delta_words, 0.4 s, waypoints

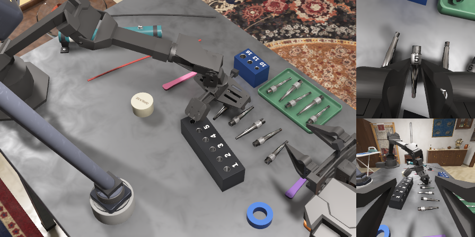R 221 919 670, -66 10 74, 74 -3 67, 66. L 93 1097 914, 20 95 22, 74 0 -68, 16. Camera 1109, -3 78 62, 100 3 0

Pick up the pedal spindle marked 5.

R left 7 down 3 away 53 tipnear 10 ccw 5 tipleft 7 close 29 L right 1 up 21 away 3 tipaway 4 cw 4 tipright 5 close 4
